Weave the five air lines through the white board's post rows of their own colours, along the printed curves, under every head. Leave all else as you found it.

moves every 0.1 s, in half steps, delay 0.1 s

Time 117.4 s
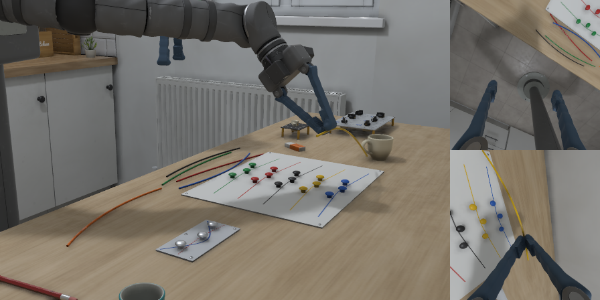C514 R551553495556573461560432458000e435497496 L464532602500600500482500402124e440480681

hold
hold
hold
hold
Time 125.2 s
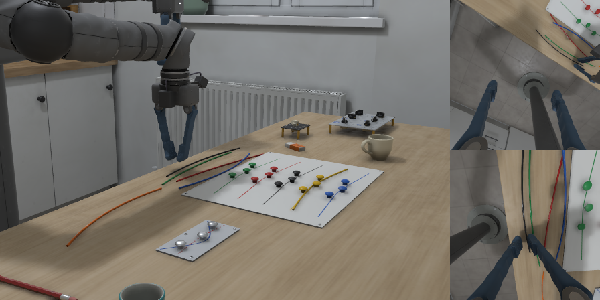C514 R473581540501600500590499456013e426507471 L464532602500600500482500402124e440480681

hold
R500510500
R500520502502500502500
R500528502
R500532502
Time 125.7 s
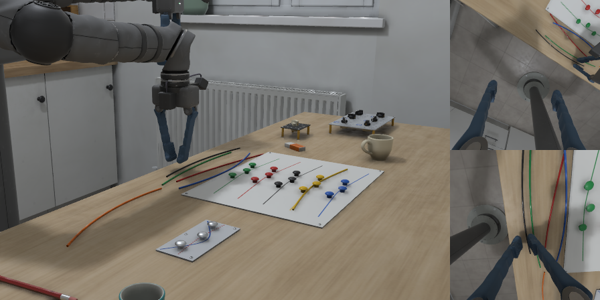C514 R473583540500600500590500456013e426509472 L464532602500600500482500402124e440480681

R500530502
R500524500
R500516500
R500508500
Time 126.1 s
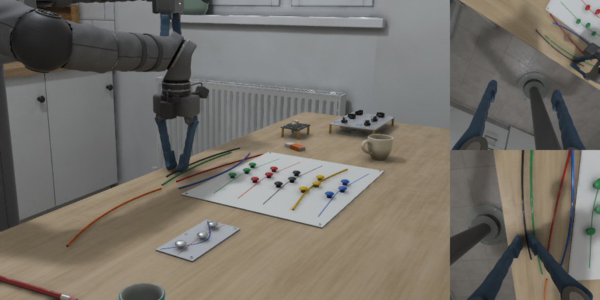C514 R473587540500600501590501456012e425511472 L464532602500600500482500402124e440480681

R500508500500500500487
hold
hold
hold
hold
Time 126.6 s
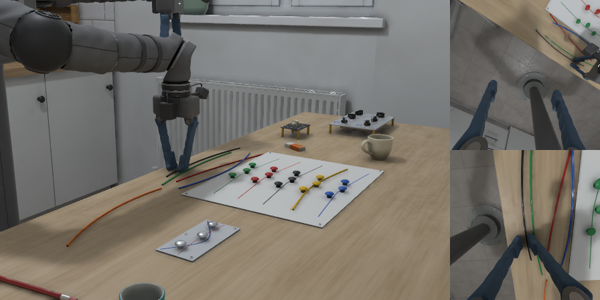C514 R473587540500600500590500456002e425511473 L464532602500600500482500402124e440480681

hold
hold
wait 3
R498490502
R500470504500504500500
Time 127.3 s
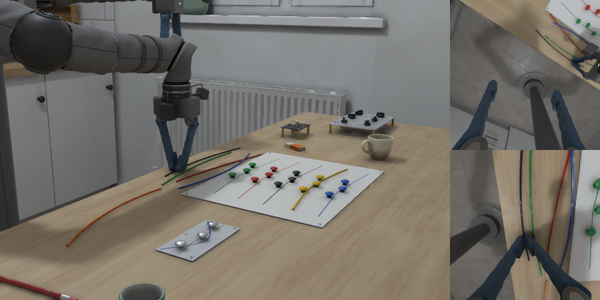C514 R473588540500600500590500456000e425511473 L464532602500600500482500402124e440480681

R505436508500510500500
R509404509500514500500
R513382511500518500500
R515374511500518500500
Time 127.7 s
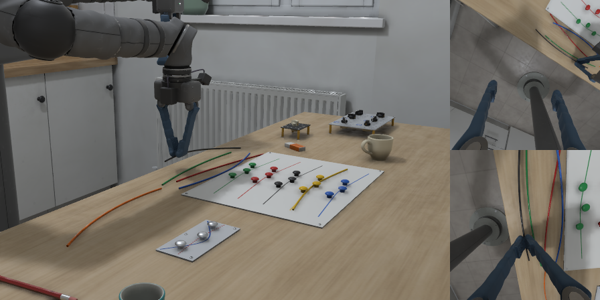C514 R474577541500600501587500451000e427506472 L464532602500600500482500402124e440480681

R524380504498518498500
R536392494495516494500
R552422479493514491500
R567452465489510487500
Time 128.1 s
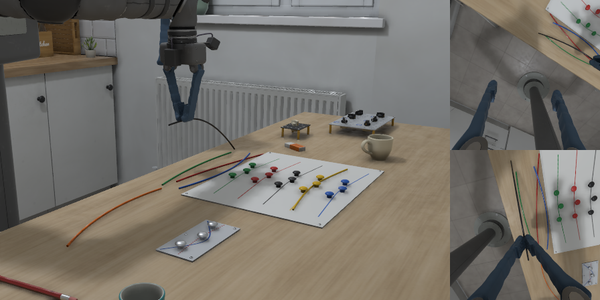C514 R479557542503600499582497442000e430491473 L464532602500600500482500402124e440480681

R583480449486506483500
R596492438484504480500
R606498431481502476500
R609500429481502474500
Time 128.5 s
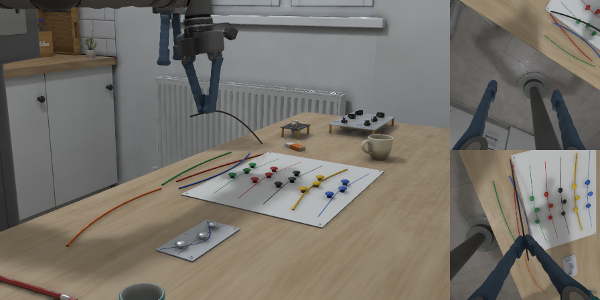C514 R495552532513599490578483440000e431487476 L464532602500600500482500402124e440480681

R611502428481502474500
R613502426481504474500
R613500424479504474500
R611500426479504474500
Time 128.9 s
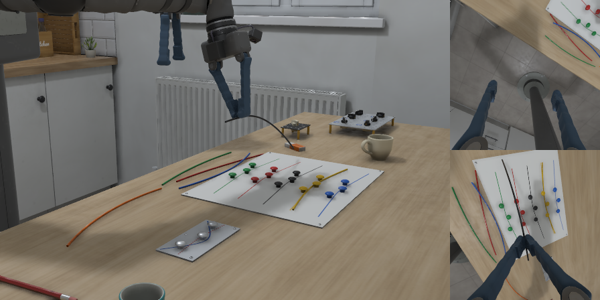C514 R514553520526594479573466441000e433489480 L464532602500600500482500402124e440480681

R606500431479502474500
R598502436481502476500
R585502445484502480500
R568502457486500483500
